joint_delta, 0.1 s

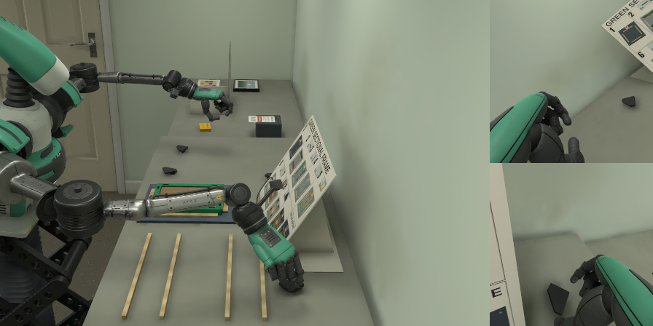R joints 89 34 -79 54 49 -66 80, 742 -323 46, 20 17 -97, 65 -76 0, 38, tips 15 10 125, 15 83 126, 6 44 75, -10 40 66, -22 39 59. L joints 73 93 -63 109 69 -30 25, 571 417 163, 46 -4 -89, -88 7 -46, 10, tips 18 -29 106, 18 -65 108, 6 -44 74, -10 -41 66, -21 -39 60. Torso joints 231. Base. Camera 638 -1286 760, 0 91 -41, 100 0 2

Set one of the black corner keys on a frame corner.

R486493499491492513507501t500499500i500499500m500500500r500499499l500500499 L500500500500500500500501t500500500i500499500m500500500r500500499l500500500 B500500500
